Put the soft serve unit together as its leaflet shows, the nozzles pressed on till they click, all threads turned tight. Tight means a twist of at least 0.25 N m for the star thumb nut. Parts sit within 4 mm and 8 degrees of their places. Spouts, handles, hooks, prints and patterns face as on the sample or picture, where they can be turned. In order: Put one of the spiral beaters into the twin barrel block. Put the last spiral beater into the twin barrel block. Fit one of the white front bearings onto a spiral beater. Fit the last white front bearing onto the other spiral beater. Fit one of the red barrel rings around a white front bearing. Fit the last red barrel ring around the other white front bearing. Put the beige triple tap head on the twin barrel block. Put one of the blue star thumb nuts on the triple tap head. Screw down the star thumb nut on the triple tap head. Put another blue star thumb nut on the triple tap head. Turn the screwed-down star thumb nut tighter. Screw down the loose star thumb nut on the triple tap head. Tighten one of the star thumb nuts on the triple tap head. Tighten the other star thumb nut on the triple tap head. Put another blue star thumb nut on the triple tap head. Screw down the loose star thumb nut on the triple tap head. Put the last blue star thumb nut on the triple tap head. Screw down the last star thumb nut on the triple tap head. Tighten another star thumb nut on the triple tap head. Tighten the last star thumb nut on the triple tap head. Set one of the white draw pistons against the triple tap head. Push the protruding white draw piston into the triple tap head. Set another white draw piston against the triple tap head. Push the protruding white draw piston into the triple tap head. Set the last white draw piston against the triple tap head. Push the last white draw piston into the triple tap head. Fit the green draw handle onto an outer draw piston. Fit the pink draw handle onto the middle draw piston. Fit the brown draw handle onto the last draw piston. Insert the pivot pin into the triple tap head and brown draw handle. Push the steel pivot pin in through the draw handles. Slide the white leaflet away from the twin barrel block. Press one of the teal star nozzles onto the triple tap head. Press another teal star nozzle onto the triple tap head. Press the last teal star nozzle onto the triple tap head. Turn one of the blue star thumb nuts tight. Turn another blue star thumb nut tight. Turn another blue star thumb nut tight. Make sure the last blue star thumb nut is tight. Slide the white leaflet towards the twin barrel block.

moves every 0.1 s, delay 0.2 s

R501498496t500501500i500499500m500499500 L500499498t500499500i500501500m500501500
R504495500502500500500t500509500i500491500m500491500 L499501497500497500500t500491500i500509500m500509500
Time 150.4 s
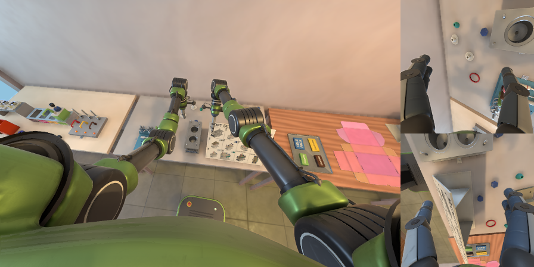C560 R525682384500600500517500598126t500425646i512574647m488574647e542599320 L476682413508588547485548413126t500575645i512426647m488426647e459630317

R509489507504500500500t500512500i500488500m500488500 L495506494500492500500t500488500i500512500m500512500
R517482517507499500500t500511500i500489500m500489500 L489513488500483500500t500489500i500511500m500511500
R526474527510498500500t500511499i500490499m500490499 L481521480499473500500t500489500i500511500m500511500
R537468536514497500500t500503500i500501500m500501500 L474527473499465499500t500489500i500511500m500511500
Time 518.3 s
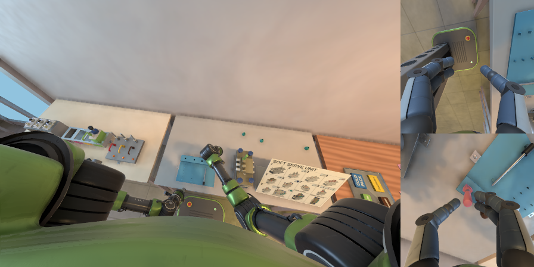C560 R527730333500600500418500443025t500478645i512521646m488521647e551654248 L469735269500600500542500591048t500534646i512468647m488468646e390634267

Ri500496500
Rt500504500i500496500m500495500
Rt500504500i500496500m500495500
Ri500496500m500495500
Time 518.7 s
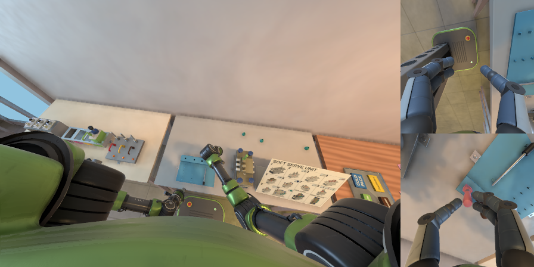C560 R527730333500600500418500443018t500482645i512517646m488517647e551654248 L469735269500600500542500591048t500534646i512468647m488468646e390634267

Rt500504500i500495500m500495500
Rt500504500m500495500
Rt500499500i500501500m500495500
Ri500501500m500495500
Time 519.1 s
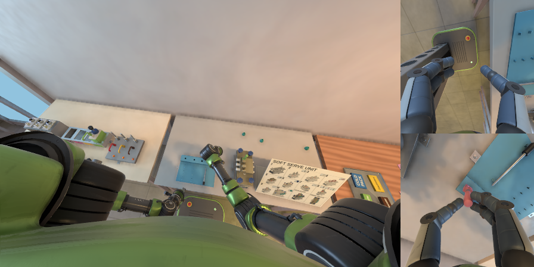C560 R527730333500600500418500443010t500485645i512514647m488511647e551654248 L469735269500600500542500591048t500534646i512468647m488468646e390634267

Rt500503499i500497499m500498499
Rt500508497i500494498m500497498
Rt500506498i500496499m500500499
Rm500499499
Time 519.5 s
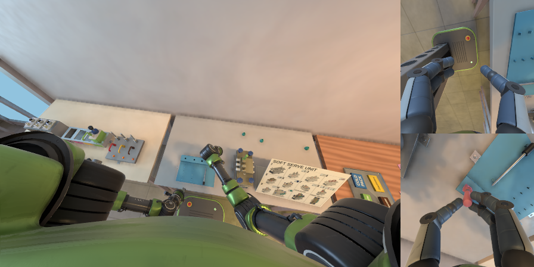C560 R527730333500600500418500443009t500485645i512513647m488509647e551654248 L469735269500600500542500591048t500534646i512468647m488468646e390634267

Rt500505499i500495499m500497499
Rt500505498i500494498m500496498
hold
Rt500506498
hold
R501495499
R501487499i500494498
R506477497500503500500
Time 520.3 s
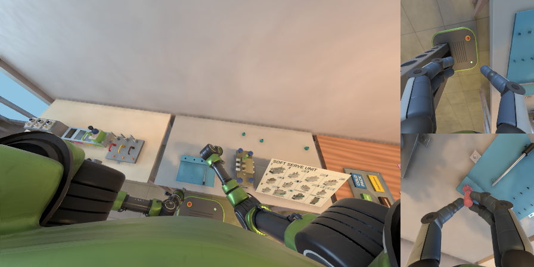C560 R527730333500600500418500443007t500487645i512513647m488509646e551654248 L469735269500600500542500591048t500534646i512468647m488468646e390634267

R516467494500507500500
R530458489500512500500t500507498i500493498m500496499
R545451485500515500500m500496498
R556446482500518501500t500507497i500492497m500495498
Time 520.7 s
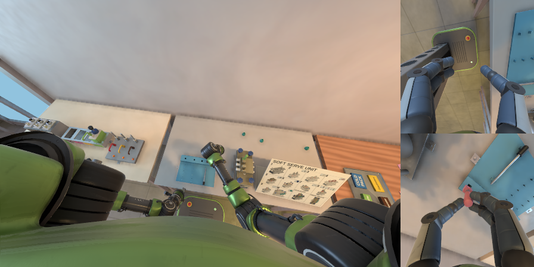C560 R530722332500600500416500446007t500487645i512513647m488509646e552654246 L469735269500600500542500591048t500534646i512468647m488468646e390634267

R562444480500519501500t500507497
R565448479500519500500
R566456478499518499500
R559469481499515499500
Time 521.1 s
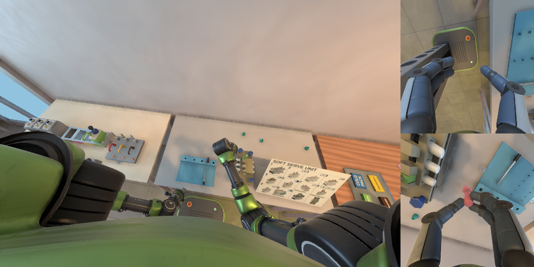C559 R547705327499600501407499463006t500487645i512513647m488509646e556655239 L469735269500600500542500591048t500534646i512468647m488468646e390634267

R546484485499511499500
R531495491500507499500
R517501494
R509501497500502499500
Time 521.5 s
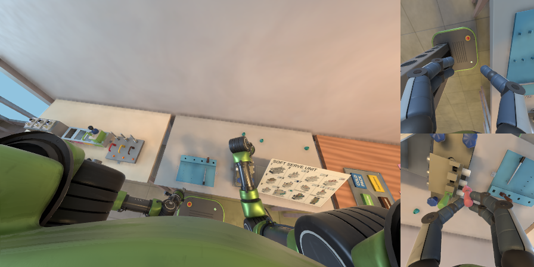C559 R564696322499600500402499478006t500487645i512513647m488509646e557655234 L469735269500600500542500591048t500534646i512468647m488468646e390634267

hold
hold
hold
hold
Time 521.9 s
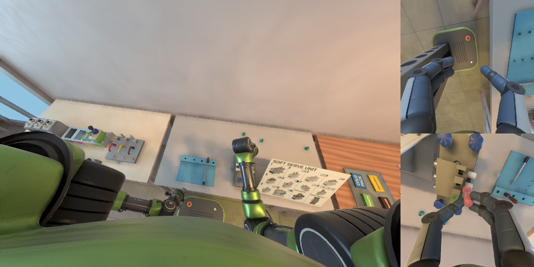C559 R567696321500600500402500481006t500487645i512513647m488509646e557655232 L469735269500600500542500591048t500534646i512468647m488468646e390634267

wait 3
R503500500499501501500
R506500501498502502500
R507500502
R507500502498500502500
R505499501499496501500
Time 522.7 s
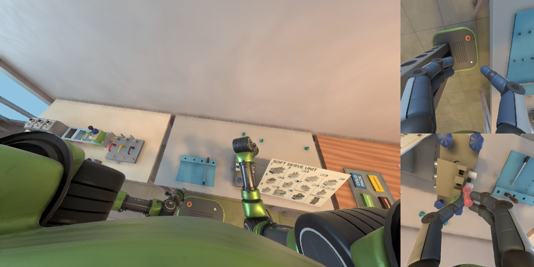C559 R568696321499600499402499482006t500487645i512513647m488509646e557655233 L469735269500600500542500591048t500534646i512468647m488468646e390634267

R503499500499492501500
R501499499500486500500
R501500498500482500500
R501500497500479500500
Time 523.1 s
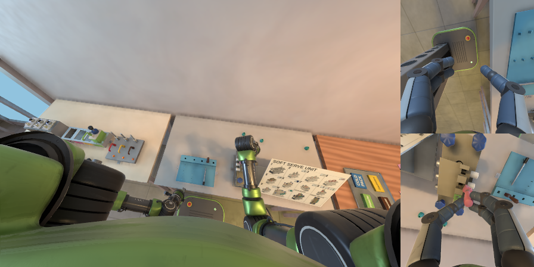C560 R570696322498600497402497479006t500487645i512513647m488509646e557655234 L469735269500600500542500591048t500534646i512468647m488468646e390634267

R501499497501478500500
R501499498501480500500
R502499498501483500500
R505500497
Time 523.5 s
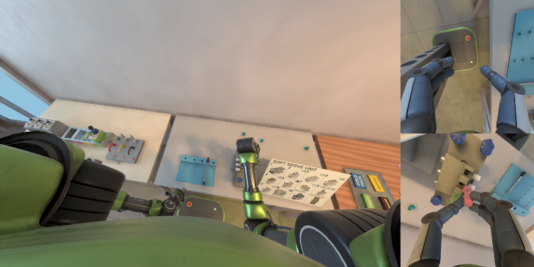C559 R570696321498600496409497459006t500487645i512513647m488509646e557655231 L469735269500600500542500591048t500534646i512468647m488468646e390634267

R508500496500494500500i500491496
R512500495
R514500495
R511504496
